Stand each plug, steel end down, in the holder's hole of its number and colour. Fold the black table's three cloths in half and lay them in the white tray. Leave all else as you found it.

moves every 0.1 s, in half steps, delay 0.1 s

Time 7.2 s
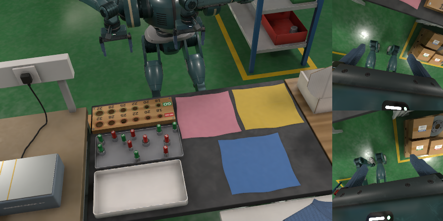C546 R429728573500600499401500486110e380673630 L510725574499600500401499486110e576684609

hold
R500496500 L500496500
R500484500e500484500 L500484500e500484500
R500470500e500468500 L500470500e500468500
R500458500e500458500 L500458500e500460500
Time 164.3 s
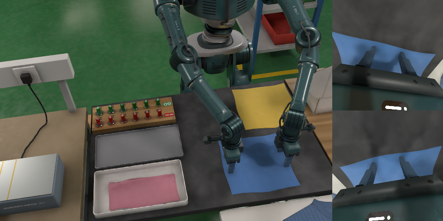C546 R539770440500600500491500600059e502684497 L592771445499600500509500400060e615683508

hold
L500504500500500500500
R500504500
hold
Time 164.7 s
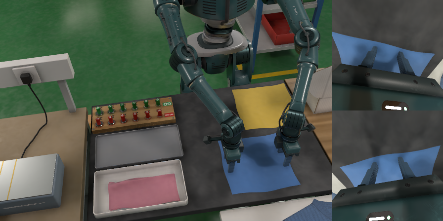C546 R539770440500600499491501600053e502684497 L592771445500600500509500400053e614683508

hold
R500504500500500500496 L500504500500500500496
hold
hold
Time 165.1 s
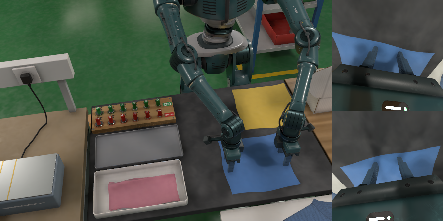C546 R539770440500600499491501600049e502684497 L592771445500600499509499400049e614683508

hold
R500504500501500499494 L500504500500500500494
hold
hold
hold
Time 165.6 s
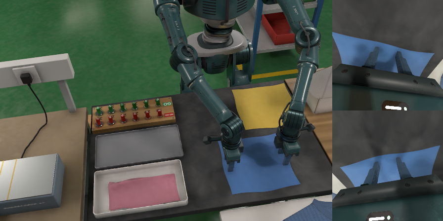C546 R539770440500600500491500600044e502684497 L592771445500600499509499400044e615683508

R499504501500500500495 L500504500500500500495
hold
R500504500
R500504500501500501494 L501504499500500500494
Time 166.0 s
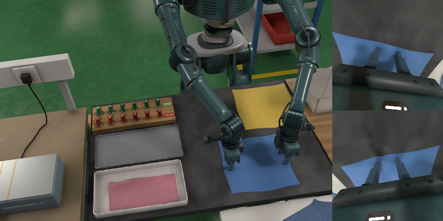C546 R539770440501600499491501600039e502684497 L592771445500600499509499400039e615683508

hold
L500504500
hold
hold
R499504501500500500495 L500504500501500501495
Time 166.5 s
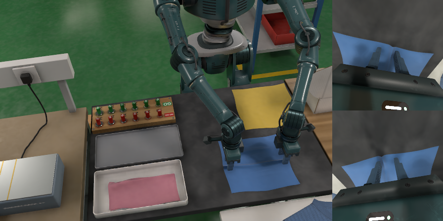C546 R539770440500600500491500600033e503684497 L592771445500600499509499400034e614683508

hold
hold
hold
R500504500500500500495 L500504500500500500494
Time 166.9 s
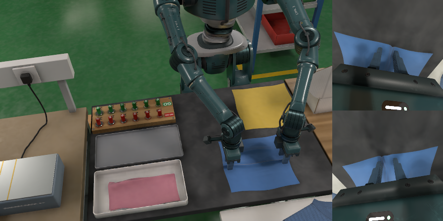C546 R539770440500600499491501600029e502684497 L592771445500600500509500400029e614683508

hold
hold
hold
R499504501500498500494 L501504501500500500495
hold
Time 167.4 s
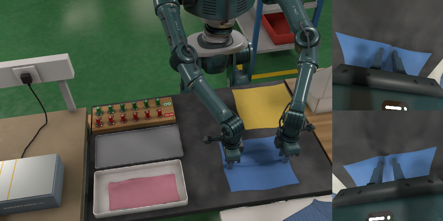C546 R539770440500600499491501600020e502684497 L592771444500600500509500400019e614683508

hold
hold
R500504500501500501495 L500504500500500500495
hold
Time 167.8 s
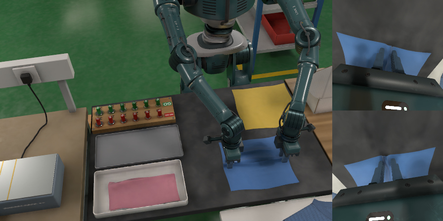C546 R539770440500600499491501600014e502684497 L592771444500600499509499400015e615683508

hold
hold
R500504500501500499496 L501504501501500499495
hold
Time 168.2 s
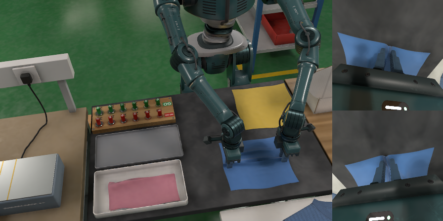C546 R539770440500600500491500600010e503684497 L592771445500600499509499400010e615683508

R499504501
hold
R499504501500500500497 L500504500500500500497
hold
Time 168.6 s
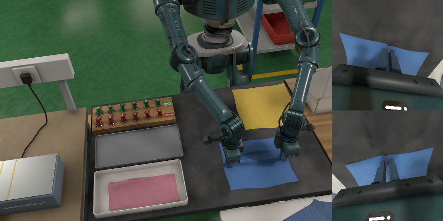C546 R539770440500600500491500600005e502684497 L592771445500600500509500400005e614683508

R500504500500500500503 L500504500500500500504
hold
R500504500500500500495 L500504500501500501495
hold
hold
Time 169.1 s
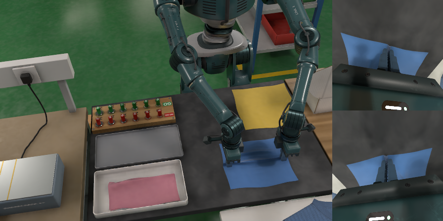C546 R539770440500600500491500600003e502684497 L592771445500600500509500400003e614683508

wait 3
R499502499 L500502500
R499500499 L500498500
R499494501 L500494500
R499488501 L500488500
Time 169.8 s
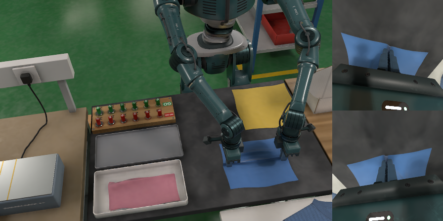C546 R539770440500600500491500600003e502684497 L592771445500600500509500400003e614683508

R499482499 L500482500
R499478499 L503478500
R500472500 L503472500
R500468500 L500468500
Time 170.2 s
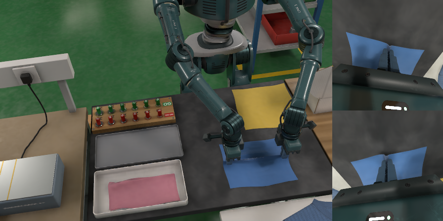C546 R539766440501600500490500600003e499681496 L592766445500600500509500400003e617680508

R500464500 L500464500
R500462500 L500462500
R499458499 L500458500
R500458500501500501500 L500458500
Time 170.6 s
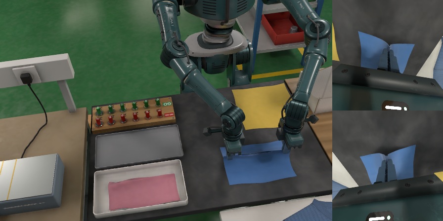C546 R539758440501600500491500600003e495676494 L592758445500600500509500400003e621675508

R500458500 L500458500
R500458500 L500458500
R500458500 L500458500
R497458500 L500458500
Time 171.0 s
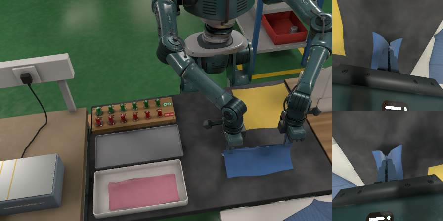C546 R539748440500600500491500600003e492670492 L592749445500600500509500400003e624669508

R494460497497500500500 L497460497499500499500
R490462493496500499500 L491462495496498499500
R480468489493500499500 L480466489490498499500
R471472484487500499500 L470470483487500499500
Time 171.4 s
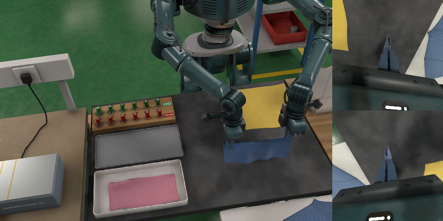C546 R538739439501600498491503600003e488664491 L590740444500600497509497400003e626664508

R457476476480500498500 L457476476480502498500
R447480469476500497500 L445480471474500498500
R441484467473500497500e437470509 L438484470473500497500e470478488
R438486464472500498500 L435484467470500497500
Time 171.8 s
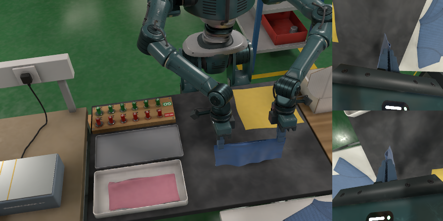C546 R528735433502598482491518598003e476659492 L580735438501598482509482402003e624660506

R438484464470500497500 L435484464470500497500
R439484465470500497500 L436482465470500497500
R438484467470500497500 L436482465470500497500
R441484467473500497500 L439484468472500498500
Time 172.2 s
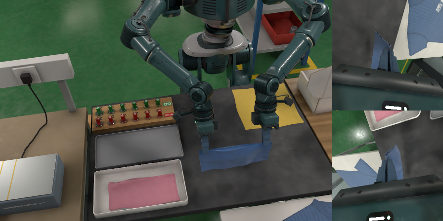C546 R514731426504592460491540591003e463654495 L566731431504592461509460409003e614657504

R449486472477500498500 L448486474476500499500
R461488477480500498500 L460488479480500498500
R474492484486500498500 L473492485486500498500
R484496491493500499500 L483494489492500500500
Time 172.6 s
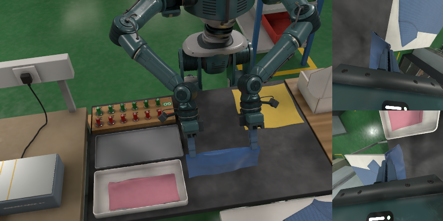C546 R504728420505584446492555583003e453653499 L555728426505584446508446416003e605657503

R493498496497500500500
L499500499499500499500
hold
hold
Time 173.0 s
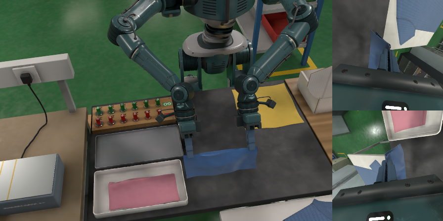C546 R502728419506583444492556582003e451653500 L554728425506582444508443418003e603657503

hold
hold
hold
hold
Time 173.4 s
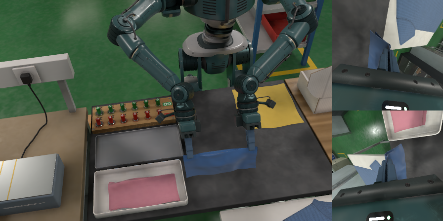C546 R502728419506583444492556582003e451653500 L554728425506582444508443418003e603657503

hold
hold
hold
hold
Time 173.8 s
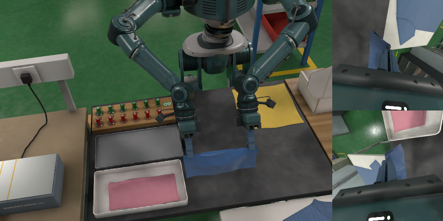C546 R502728419506583444492556582003e451653500 L554728425506583444508443418003e603657503

hold
hold
B500498500
B500495500
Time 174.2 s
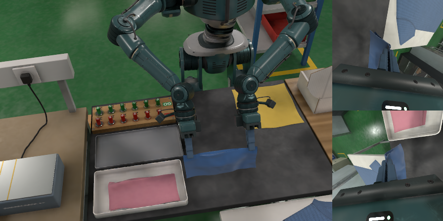C546 R502728419506583444492556582003e451653500 L554728425506583444508443418003e603657503

B500491500
B500486500
B500482501
B500478501
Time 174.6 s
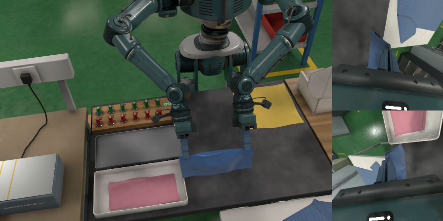C546 R498728419506583444492556582003e448653500 L549728424506583444508443418003e599657503

B500475501
B500472501
B500469501
B500467501
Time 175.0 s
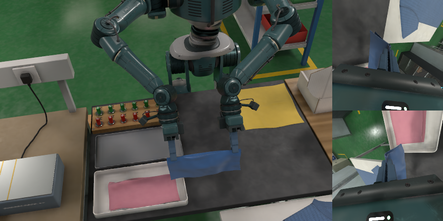C546 R487728418506583444492556582003e437653498 L538728423506583444508443418003e589657502

B499465501
B499464501
B500463501
B500463501
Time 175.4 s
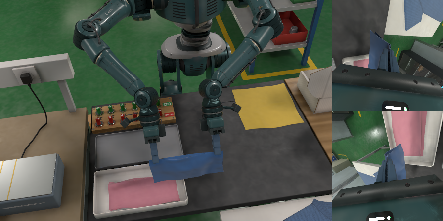C546 R472728416506583444492556582003e422653497 L523728422506582444508443418003e574657501

B500463501
B500463501
B500465501
B500466501
